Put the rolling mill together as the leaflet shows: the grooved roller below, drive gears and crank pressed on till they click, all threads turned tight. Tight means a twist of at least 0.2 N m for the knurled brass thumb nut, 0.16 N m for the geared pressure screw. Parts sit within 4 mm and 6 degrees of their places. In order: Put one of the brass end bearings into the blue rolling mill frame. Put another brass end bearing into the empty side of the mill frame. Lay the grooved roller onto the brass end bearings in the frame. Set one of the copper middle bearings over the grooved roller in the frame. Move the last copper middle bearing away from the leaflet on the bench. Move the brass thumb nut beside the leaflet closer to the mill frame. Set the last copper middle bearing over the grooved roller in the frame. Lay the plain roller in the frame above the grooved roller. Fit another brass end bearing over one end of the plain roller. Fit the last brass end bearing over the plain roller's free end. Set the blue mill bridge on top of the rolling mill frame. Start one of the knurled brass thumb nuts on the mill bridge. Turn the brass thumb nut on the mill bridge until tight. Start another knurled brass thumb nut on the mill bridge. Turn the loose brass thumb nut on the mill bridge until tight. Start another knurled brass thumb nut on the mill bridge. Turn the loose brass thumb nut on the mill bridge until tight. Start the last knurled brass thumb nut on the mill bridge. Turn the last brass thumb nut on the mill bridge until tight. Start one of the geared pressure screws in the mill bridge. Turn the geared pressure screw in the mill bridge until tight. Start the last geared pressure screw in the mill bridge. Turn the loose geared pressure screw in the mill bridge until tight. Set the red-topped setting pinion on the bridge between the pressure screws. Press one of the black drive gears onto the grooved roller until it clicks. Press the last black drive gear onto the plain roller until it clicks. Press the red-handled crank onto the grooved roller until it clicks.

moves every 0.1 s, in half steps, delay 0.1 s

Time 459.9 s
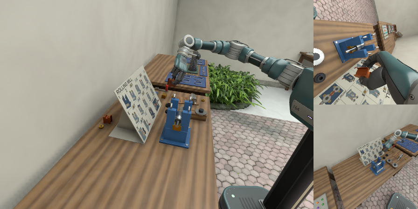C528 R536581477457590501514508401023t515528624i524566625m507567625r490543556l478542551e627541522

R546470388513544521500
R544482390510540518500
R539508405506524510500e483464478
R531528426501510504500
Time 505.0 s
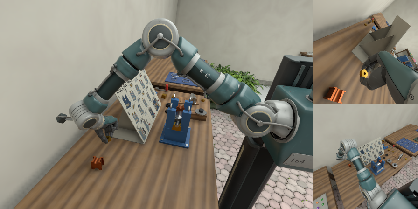C528 R465616392518598506515492598018t515529624i523562625m506562625r490543556l478542551e510513379

R626510480498554501500
R606534484497546500500
R573566489499526498500
R540580494
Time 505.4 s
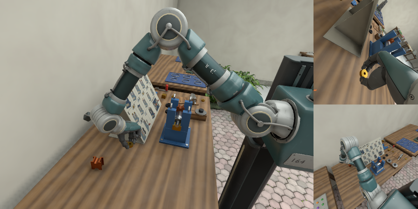C528 R488620388517598499545493589018t515529624i523562625m506562625r490543556l478542551e514507380

R517572498t501513496i499493498m500494498
R506544500t501515496i499492498
R503520500m500493498
Rt500510497i499494498m500495498
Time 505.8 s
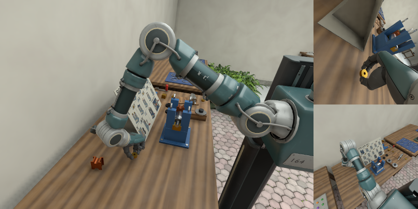C528 R491633387519598499547492588019t514529624i524562625m506563625r490543556l478542551e508515378

R503498500
hold
R502504499t501511497
R500516500
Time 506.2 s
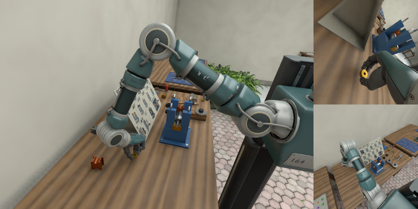C528 R491633388518598499547492588019t514528624i524562625m506562625r490543556l478542551e508515378

R500524500
R500522500
R502516499
R503512500
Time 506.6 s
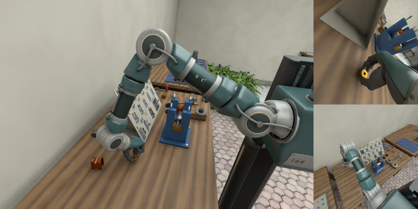C528 R491637387518598499546492588019t514528624i524562625m506562625r490543556l478542551e506519378

R503510500498502501500
hold
Rt502512497
Rt502514496i499494498m500495498
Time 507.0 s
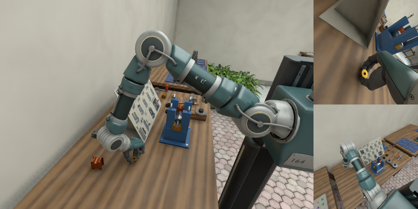C528 R491639388518598498547493588019t513528624i524562625m506562625r490543556l478542551e506520378

Rt503516496i499493498m500494498
Rt501508498i499497499m500497499
R502500499t500499500i499500500m500499500
Ri500501500m500501500
R502498499t500498500i500502500m500502500
Rt500498500i500502500m500503500
R502496499t500497500i500503500m500503500
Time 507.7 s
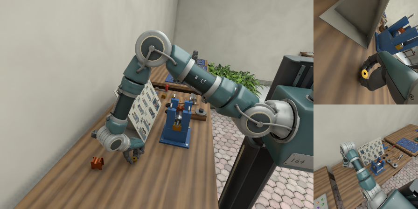C528 R491639388518598498547493588024t513525624i523564625m506565625r490543556l478542551e506520378

R502492499t501492500i500510500m500510500r500499502l501498502
R503484500i500511500m500511500r500498506l500499502
R503470500r500499505l500499504
R503454500r500499503l500499503
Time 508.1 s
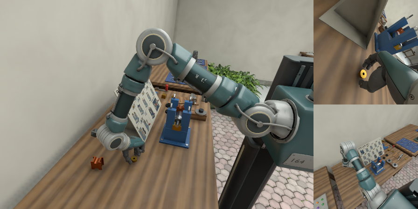C528 R491637388518598498547493588040t514519624i523574625m506574625r490541560l478541553e506519378

R490442495500496497500r500500502l501497504
R468434491499490496500t501499500i500501500r500500502l501499504
R439442482495480491500r500501503l501499503
R410460473492472488500r500500502
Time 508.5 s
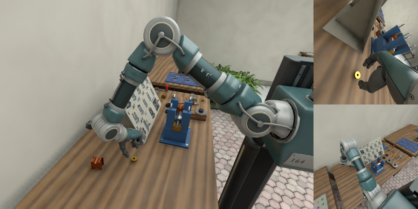C528 R486625386520598498543493590043t514517624i523576625m506576625r490541563l479539558e511512379

R392474467490466485500r500500502l500500501
R385478465490464485500l500500501
R390480468490464485500r500499501
R403486471491468487500r500499501
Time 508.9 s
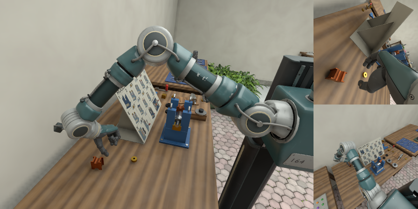C528 R465619380531595497520497598044t515517624i523576625m506576625r490541565l478539559e506518378

R428504478492476491500
R461526489496486495500
R489532496
R500518500
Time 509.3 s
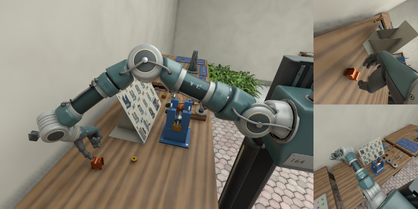C528 R452622376538592498506500600044t515517624i523576625m506576625r490540566l478539560e500532374

hold
hold
hold
R503518500
R504536499
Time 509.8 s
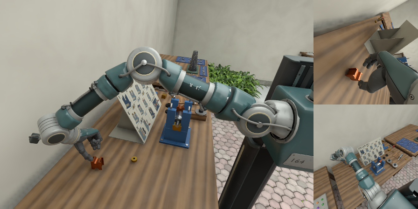C528 R452622376537593498506500600044t515517624i523576625m506576625r490540566l478539560e500532374

R504546499501498502500
R503540500
R506534500
R506528500
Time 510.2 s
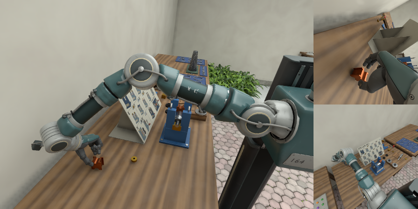C528 R452630376537593499505500600044t515517624i523576625m506576625r490540566l478539560e498537373

R503518500
hold
hold
hold
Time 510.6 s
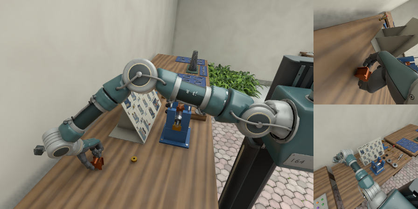C528 R452634376537593499505500600044t515517624i523576625m506576625r490540566l478539560e498539373

hold
Rt500502500i500498500m500498500
Rt500508500i500493500m500492500
Rt500511500i500489500m500488500
Rt500510500i500489500m500488500
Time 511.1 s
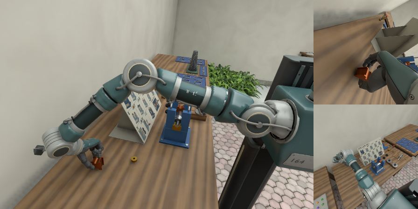C528 R452634376537593499505500600036t515521624i523572625m506572625r490540566l478539560e498539373

Rt500508500i500496500m500495500
Rt500501500m500498499
Rt501512497i499496498m500495497r500500498l500501498
Rt502520493i499491497m499490495r500500497l501500497
